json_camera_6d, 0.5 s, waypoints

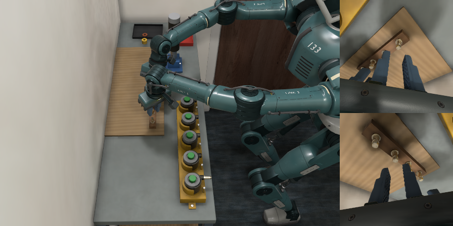R -69 -70 1342, -17 84 51, 88 37 -31, 23. L -62 -10 1268, -10 52 85, -81 45 -37, 23. Base. Camera 1049, 0 -66 -75
{"right": {"position": [-0.069, -0.070, 1.342], "rotation": [0.451, -0.391, 0.802, 0.876, 0.366, -0.314], "gripper": 0.023}, "left": {"position": [-0.062, -0.010, 1.268], "rotation": [0.575, 0.727, -0.375, -0.812, 0.453, -0.368], "gripper": 0.023}, "base": [0.000, 0.000, 0.000]}

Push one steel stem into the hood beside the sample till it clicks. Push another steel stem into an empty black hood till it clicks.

{"right": {"position": [-0.069, -0.070, 1.342], "rotation": [0.451, -0.391, 0.802, 0.876, 0.366, -0.314], "gripper": 0.023}, "left": {"position": [-0.068, -0.002, 1.281], "rotation": [0.504, 0.771, -0.389, -0.855, 0.384, -0.347], "gripper": 0.023}, "base": [0.000, 0.000, 0.000]}
